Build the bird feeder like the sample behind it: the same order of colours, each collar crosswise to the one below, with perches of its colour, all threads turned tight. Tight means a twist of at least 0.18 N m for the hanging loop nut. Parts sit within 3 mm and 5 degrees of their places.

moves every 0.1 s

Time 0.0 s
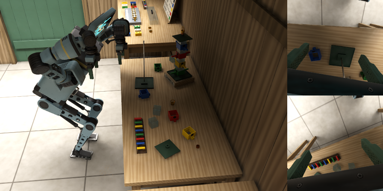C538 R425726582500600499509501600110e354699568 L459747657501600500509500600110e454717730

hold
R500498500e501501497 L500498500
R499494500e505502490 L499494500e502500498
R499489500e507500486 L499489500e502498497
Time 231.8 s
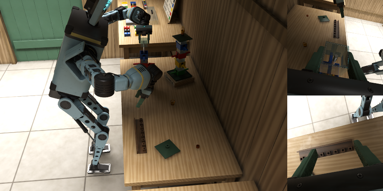C538 R487758554456590497492500600081e450695510 L498724669499548412400500501047e453711777

L500528500
L500514500
L500504500
hold
hold
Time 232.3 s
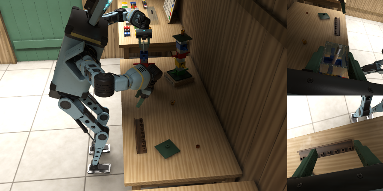C538 R486758554456590497492500600081e450695510 L498729669499548412400500501047e452715777

L499507500500499499500
L498514500e496501502
L498514500
L500511500
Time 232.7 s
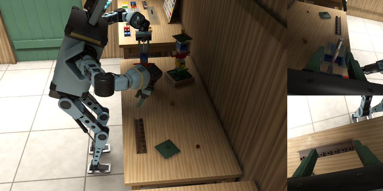C538 R486758554456590497492500600081e450694510 L497734669500548412400501500047e450715778

L500511500
L500509499
L500506499
hold
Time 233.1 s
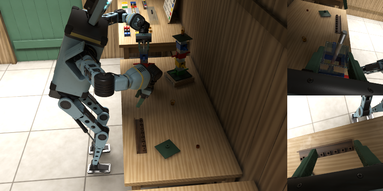C538 R486758554456590497492500600081e450694510 L497737669500548412400501500047e450717778

hold
hold
R507504494500505498464 L500501499
R515509486500510496500 L500500499500500500525
R523514478500516493500 L500499499
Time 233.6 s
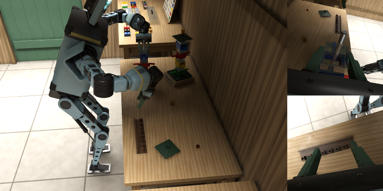C538 R490760551459591500500500600058e449696509 L497737668500549413400500500054e450717778

R530517472499521491500 L500498500
R534519467498523490500 L500494505
R536520466498523490500 L500490512
R536520466497524490500 L500484522
